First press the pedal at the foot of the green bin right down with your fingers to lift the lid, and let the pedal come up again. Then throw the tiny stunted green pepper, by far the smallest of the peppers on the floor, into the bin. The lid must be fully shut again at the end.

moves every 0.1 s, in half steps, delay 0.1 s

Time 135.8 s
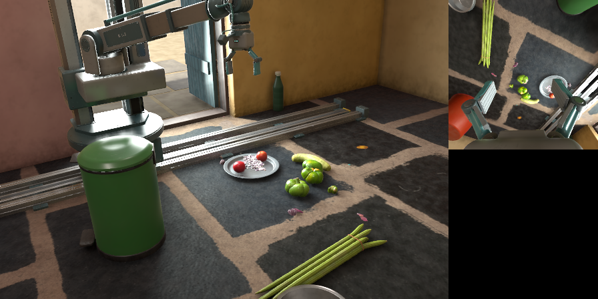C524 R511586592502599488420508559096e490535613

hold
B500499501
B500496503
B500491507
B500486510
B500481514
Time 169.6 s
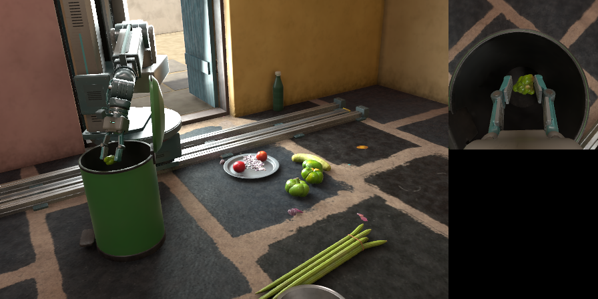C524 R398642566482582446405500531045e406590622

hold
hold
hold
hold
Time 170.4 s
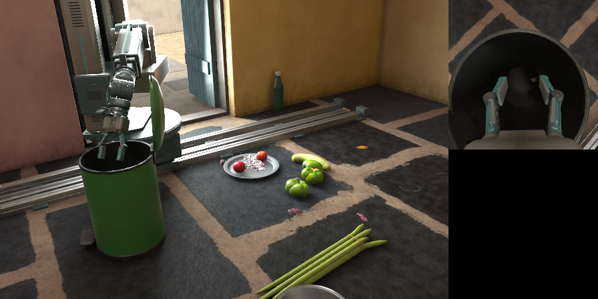C524 R398641566482582446405500531059e406589621

R521432453500510491460
R528412439502512490460
R536396429502510490460
R542388427502510490500
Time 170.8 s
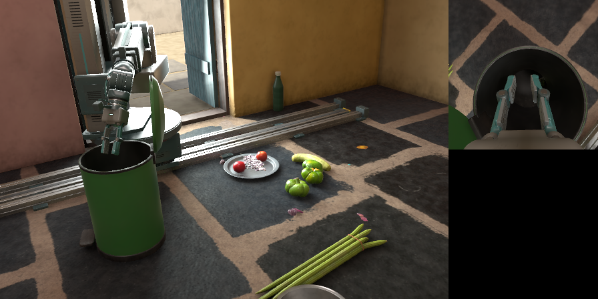C524 R402631559483583447407504536021e408583616

R546386427500508491500
R551388429501508493500
R559390432500506496500
R570394436
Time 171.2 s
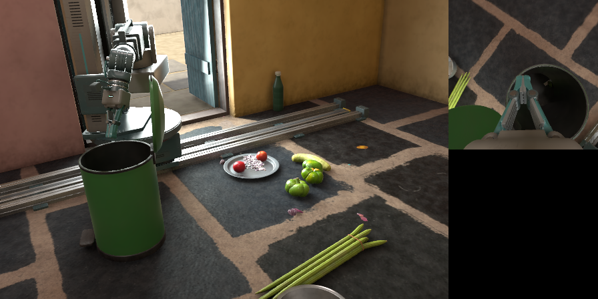C524 R409612547485584449409508540000e413567603

R581398442
R590406451
R603416465498496501500
R614428482499494503500
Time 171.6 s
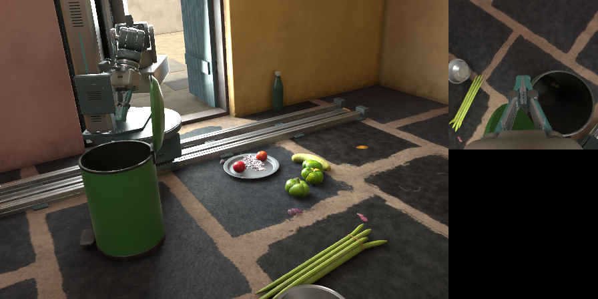C524 R422596538484585449409508541000e424553592

R625444505500490504500
R629462528500490509500
R621484555500488509500
R605504578498488510500
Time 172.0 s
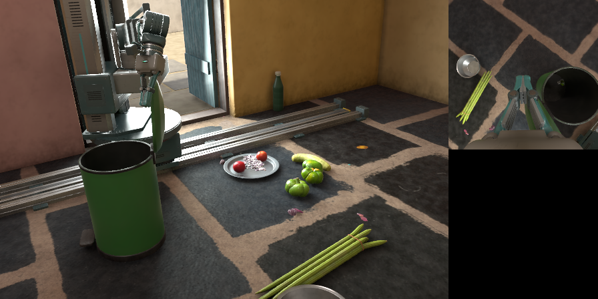C524 R442587539484584448407505537000e440544590

R573524594498490510500
R541534600499492507500
R505536585498496505500
R477526565499496503500
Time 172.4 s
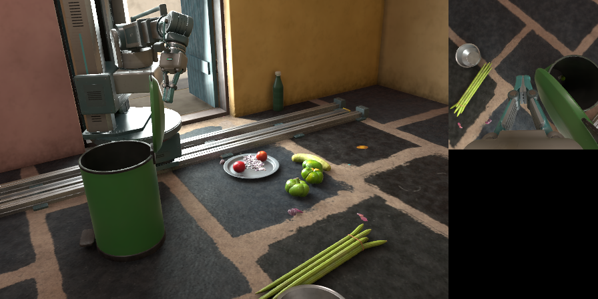C524 R454590553483583446405501532000e453547604

R449510534
R427496509
R413490491500500500500
R404492486
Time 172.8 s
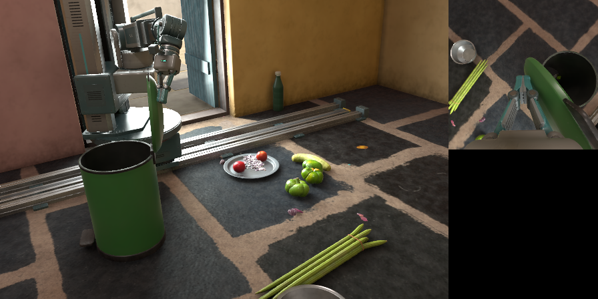C524 R446592559483582445405500530000e447550612

R403498484
R403504484
R414510484
R426512487
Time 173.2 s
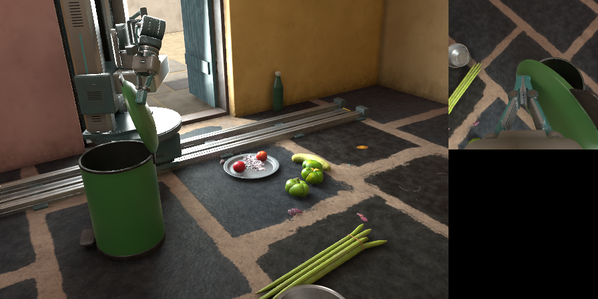C524 R430592556483582446405500530000e434549611

R453508493
R476504495
hold
hold
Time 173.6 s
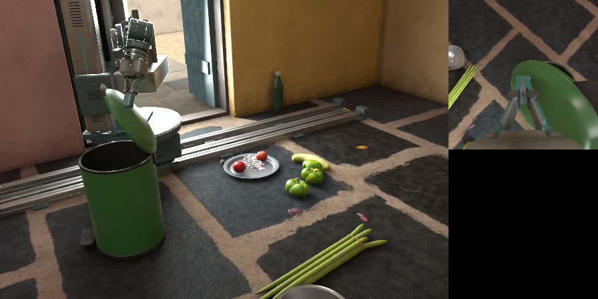C524 R423593555483582446405500530000e426550610

hold
hold
hold
hold
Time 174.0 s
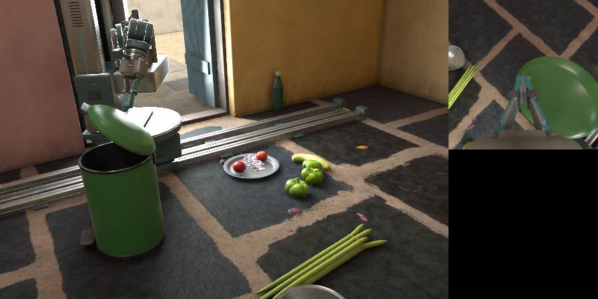C524 R423593555483582446405500531000e426551610

hold
R503488512500500500540
R505474522500500500540
R510454537500500500540
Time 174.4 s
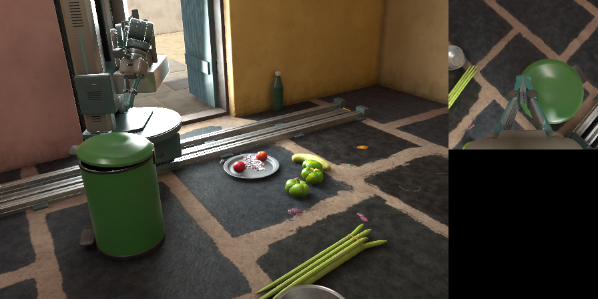C524 R423592556483582446405500531000e426550610

R515442548500500500540
R518436555500500500540
R516434556500500500540
R515442548500500500540
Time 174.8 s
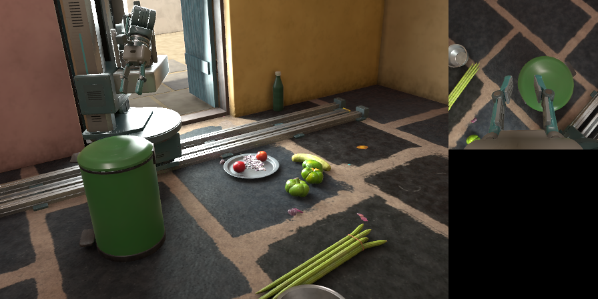C524 R425583563483582445405500530046e428544616

R512454536500500500540
R508472523500500500529
hold
hold
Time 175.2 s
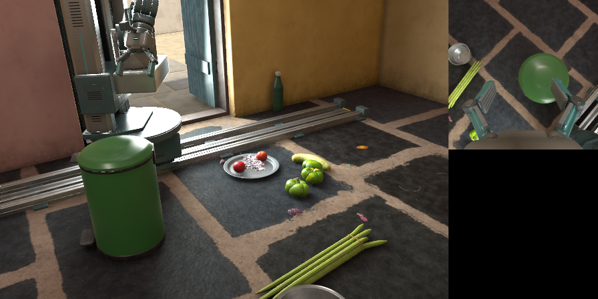C524 R427576569483582445405500530096e429537623

hold
hold
hold
hold
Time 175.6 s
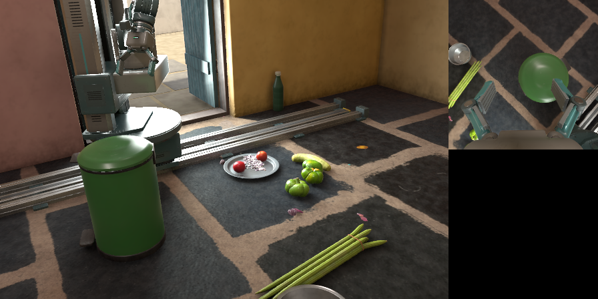C524 R427576569483582445405500530096e429537623

hold
hold
hold
hold
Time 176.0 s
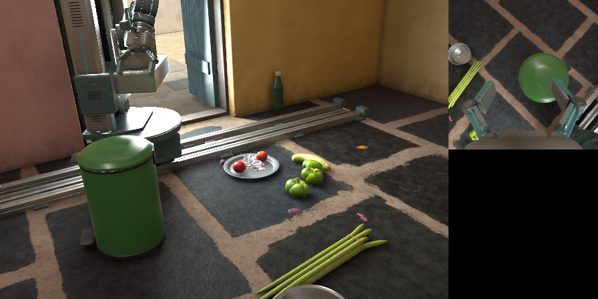C524 R427576569483582445405500530096e429537623

done
